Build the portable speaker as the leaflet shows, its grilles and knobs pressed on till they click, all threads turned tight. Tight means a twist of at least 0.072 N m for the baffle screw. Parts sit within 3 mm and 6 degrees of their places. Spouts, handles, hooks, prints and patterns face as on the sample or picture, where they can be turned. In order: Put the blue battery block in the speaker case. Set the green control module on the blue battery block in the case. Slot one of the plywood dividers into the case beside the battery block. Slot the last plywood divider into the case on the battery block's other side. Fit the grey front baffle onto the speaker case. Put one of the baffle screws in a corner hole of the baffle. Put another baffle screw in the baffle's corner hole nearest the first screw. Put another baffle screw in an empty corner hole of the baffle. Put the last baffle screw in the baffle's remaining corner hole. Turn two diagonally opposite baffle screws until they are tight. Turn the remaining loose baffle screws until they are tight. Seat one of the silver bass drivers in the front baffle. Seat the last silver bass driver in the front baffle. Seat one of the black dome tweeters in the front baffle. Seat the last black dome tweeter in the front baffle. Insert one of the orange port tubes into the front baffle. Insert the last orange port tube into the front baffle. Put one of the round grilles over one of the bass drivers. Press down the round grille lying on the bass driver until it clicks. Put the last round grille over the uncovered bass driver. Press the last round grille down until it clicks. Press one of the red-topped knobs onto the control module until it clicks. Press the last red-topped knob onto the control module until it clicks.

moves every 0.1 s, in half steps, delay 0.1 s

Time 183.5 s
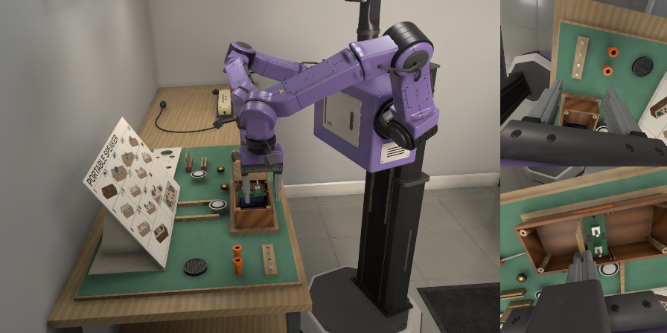C526 R495651549500600500505500400002e489586632 L503636476500600500400500495061e581553488

R502514500
R502516500
R500516500
R500514500
R500512500
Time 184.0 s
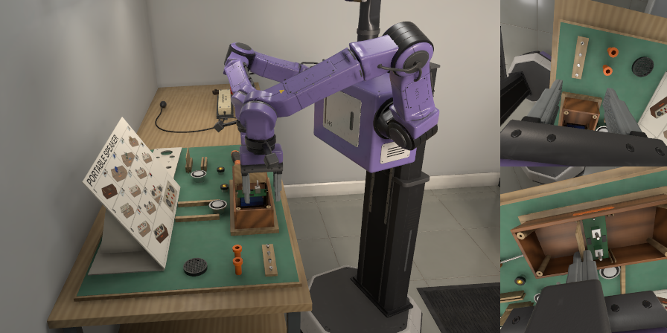C526 R495654549500600500505500400002e489587632 L503636476500600500400500495061e581553488

hold
hold
hold
hold
R500518500
R500536500
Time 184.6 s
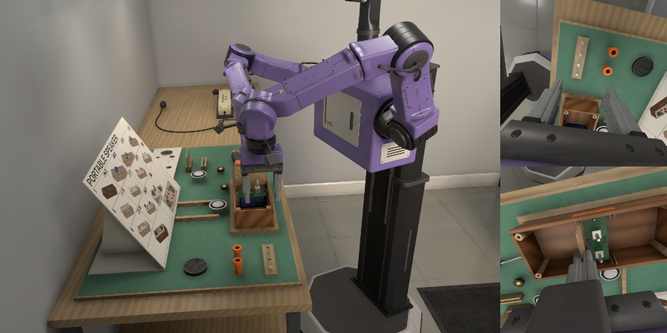C526 R495655549500600500505500400002e488588631 L503636476500600500400500495061e581553488

R500558502e490534497
R500566502
R500562502
R500552500
R500534500
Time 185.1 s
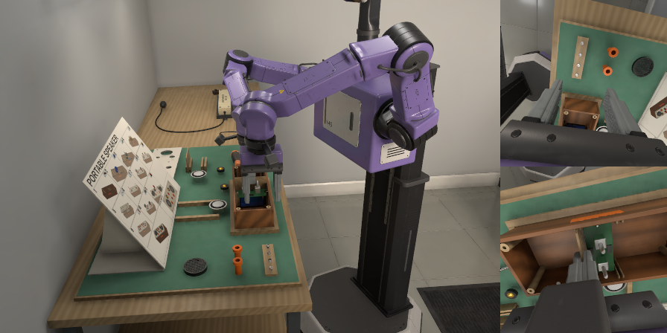C526 R495666549500600500505500400002e487594631 L503636476500600500400500495061e581553488

R500518500500500500511
hold
hold
hold
R502496500
R500480500
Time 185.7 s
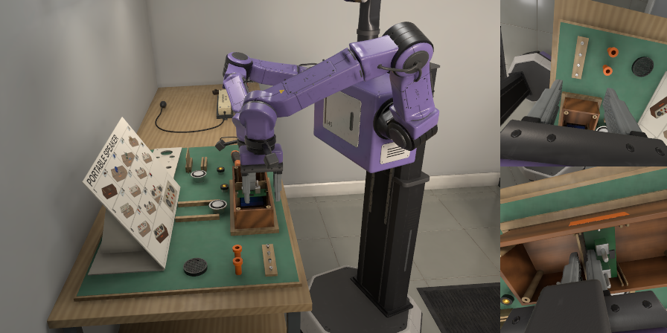C526 R495668549500600500505500400013e487595630 L503636476500600500400500495061e581553488

R500456502
R493428509500506500500e509466515
R481406519500514500500e512456529
R459400545500534500500e516450555
R433406573500552500500e520450579
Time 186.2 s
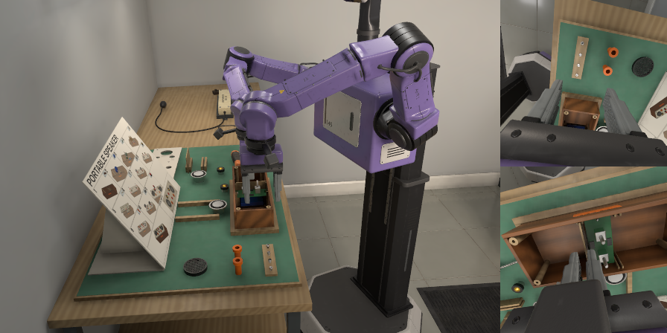C526 R493656551500600500499500400013e488588634 L503636476500600500400500495061e581553488

R413426599502570498500e521462597
R398448614502580498511e522476603
R391472622502586498500e521490601
R387488625502588498500e523498595
R387502627502588498500e522508587
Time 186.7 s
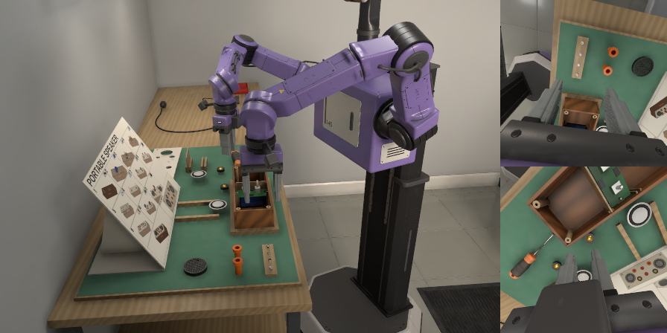C526 R474645571501600500450500413024e492583653 L503636476500600500400500495061e581553488

R387512627502590498500e520514575
R387520627504590498500e517518565
R389530625504588498500
R391538622504586500500
R396546616504582500500
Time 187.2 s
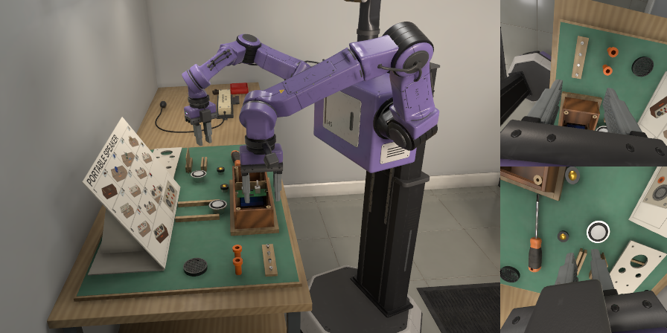C526 R453649595503600500410503456024e495587666 L503636476500600500400500495061e581553488

R409550603504572500500
R424554586504560500500e497528514
R448550560502542500500
R467544539502526502500
R483530519
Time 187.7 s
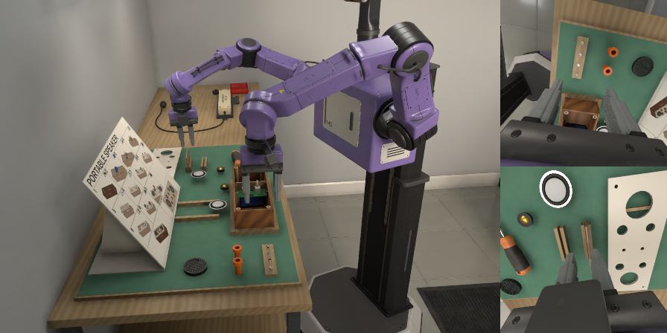C526 R438659611504600500400504493024e495591669 L503636476500600500400500495061e581553488

R493516509500506502500
hold
hold
hold
R502520500
R502540500
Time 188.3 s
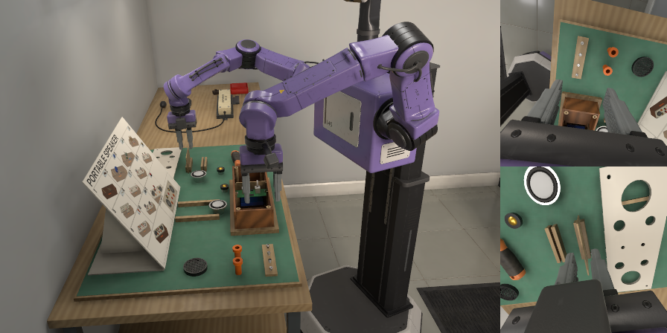C526 R437661612503600500400503496024e495592670 L503636476500600500400500495061e581553488

R502556500
R502554500
R502540500
R502520500500500500476
hold
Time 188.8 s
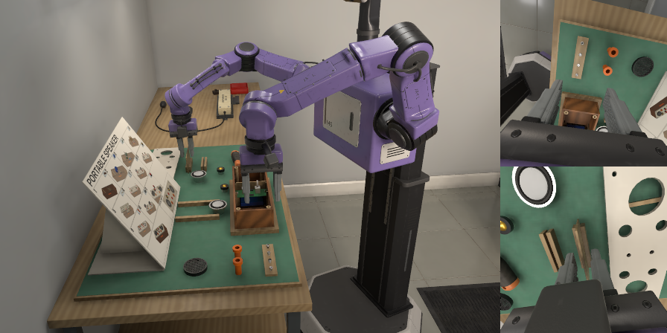C526 R438670612503600500400503495009e494595669 L503636476500600500400500495061e581553488

hold
hold
R500498500
R498480500
R500458498
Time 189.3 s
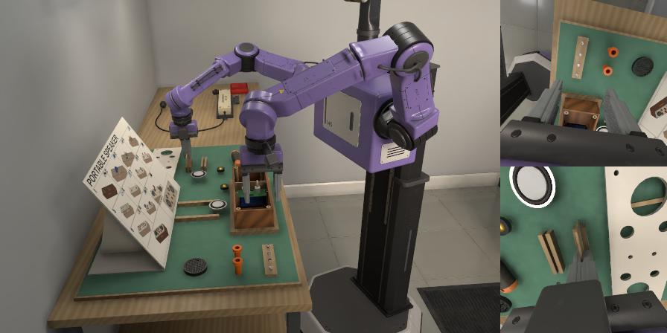C526 R438670612503600500400503496002e494595669 L503636476500600500400500495061e581553488

R504430494500496500500
R511410483498490500500e510474503
R529398458498476500500e508468493
R549394432498460500500e507462485
R571402404500444500500e502458470
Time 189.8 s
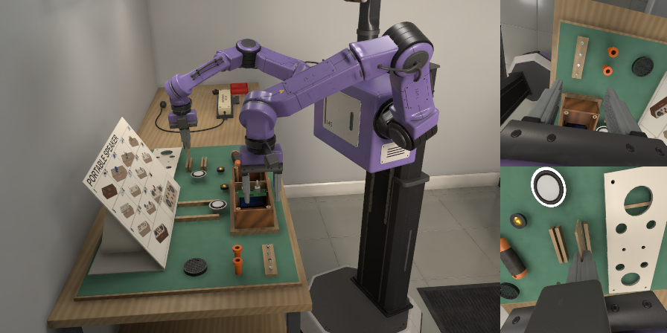C526 R440656609503600500401503489002e496589669 L503636476500600500400500495061e581553488

R586416387500434500500e497460460
R595434375498428500500
R599450370498424500500
R601464368498422500500
R602474366498420500500e484480423
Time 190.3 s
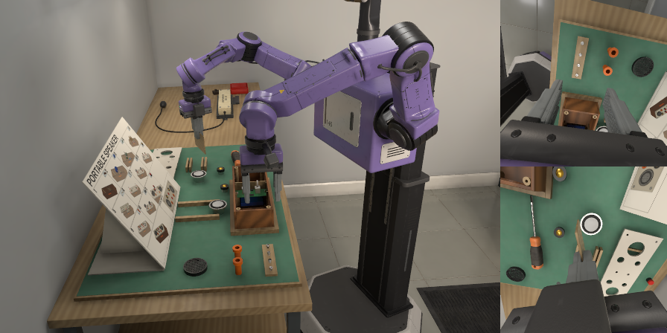C526 R457641587502600500415502447002e495582659 L503636476500600500400500495061e581553488

R602482364498420502500e484488413
R604490362498420502500e483496405
R604500362498420500500
R604508364498420500500
R602522366498422500500
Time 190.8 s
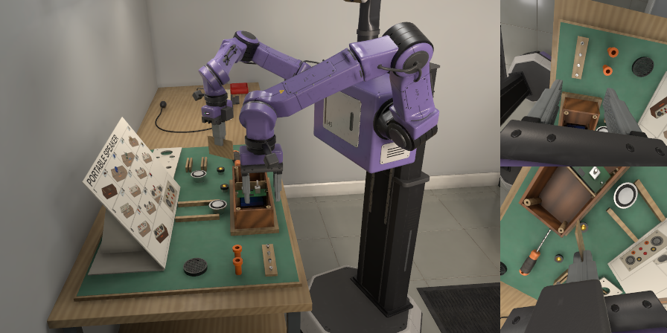C526 R476638561501600501454501411002e492580640 L503636476500600500400500495061e581553488

R597532372498424500500e494526386
R584546387498434500500
R567554409496446500500
R546556438496464500500
R527550464
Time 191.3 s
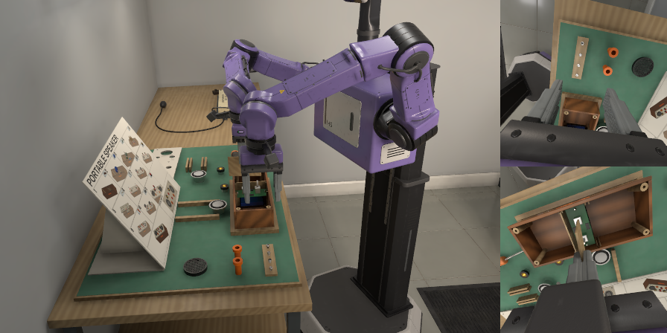C526 R493645538500600501499501400002e491585621 L503636476500600500400500495061e581553488

R511534483498490500500
hold
hold
hold
hold
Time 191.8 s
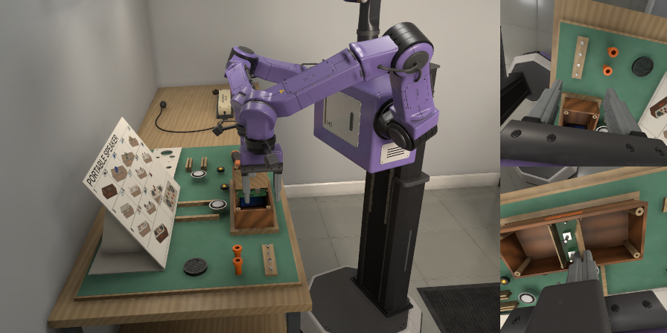C526 R496651535500600500505500400002e491588619 L503636476500600500400500495061e581553488

hold
R500502500
R500508500
R500512500
R500516500
R500516500
R500516500
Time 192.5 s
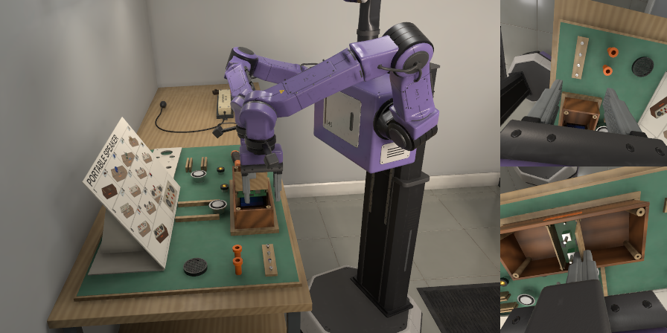C526 R496653535500600500505500400002e491588618 L503636476500600500400500495061e581553488

R500514500
hold
hold
hold
hold
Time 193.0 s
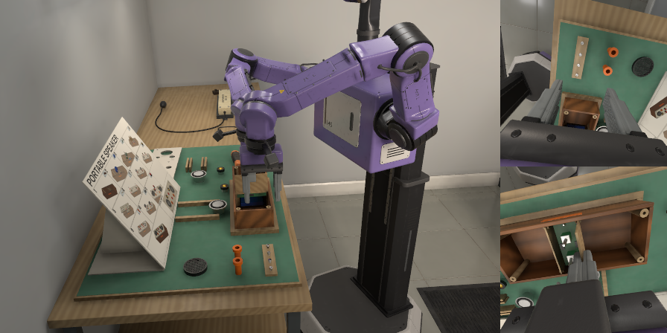C526 R496655535500600500505500400002e490589618 L503636476500600500400500495061e581553488

R500518500e494516500
R500536500
R500556500
R500566502
R500562502
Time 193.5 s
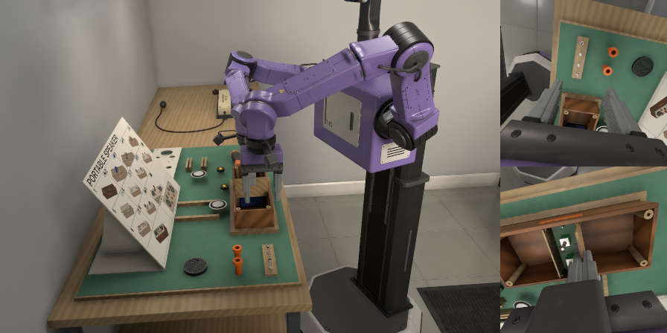C526 R496660535500600500505500400002e489593618 L503636476500600500400500495061e581553488

R500552500
R500534500
R500518500500500500511
R500506500
hold
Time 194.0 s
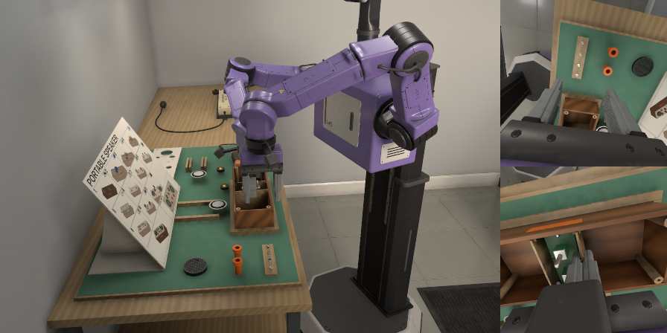C526 R496668535500600500505500400013e489596617 L503636476500600500400500495061e581553488

hold
R500496500
R500478500e500494504
R498454502e503482508
R493422511e505464518
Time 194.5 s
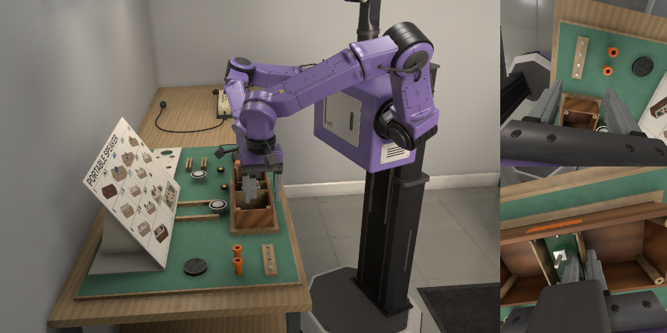C526 R496667535500600500505500400013e489595617 L503636476500600500400500495061e581553488

R484400523e506452532
R464392553e503450562
R442400583e499460590
R422422612500500500500e496476615
R407446629500502500500e497492627
